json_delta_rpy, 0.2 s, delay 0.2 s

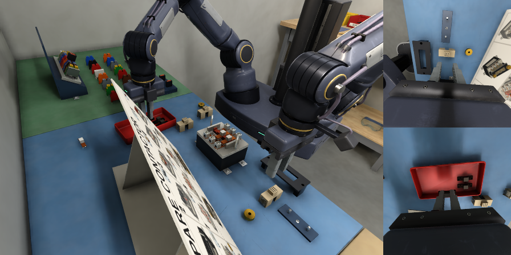R 530 -177 65, 0 0 -100, -100 7 0, 13. L 449 233 108, 0 0 -100, 99 -16 0, 27. Camera 834 342 479, -55 -56 -61, -74 67 5

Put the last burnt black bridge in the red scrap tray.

{"right": {"position": {"x": 0.0, "y": -0.3, "z": -4.4}, "grip": 0.08}}
